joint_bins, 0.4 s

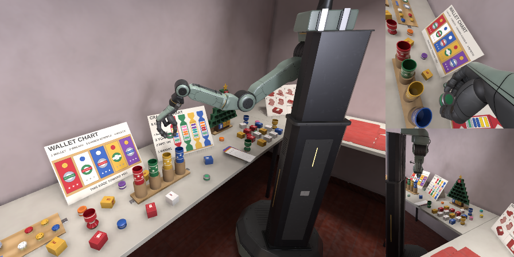R joints -103 51 61 -12 -88 20, -66 732 248, 1 -19 -98, 18 97 -18, 31, tips 20 29 149, 31 78 150, 8 79 150, -14 51 67. Torso joints 699. Base. Camera -1038 574 727, 91 3 -42, 2 -100 -2

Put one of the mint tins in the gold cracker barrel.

109 143 76 121 165 140 36 128 128 128 128 128 128 128 128 128 128 128 128 128 128 128 128
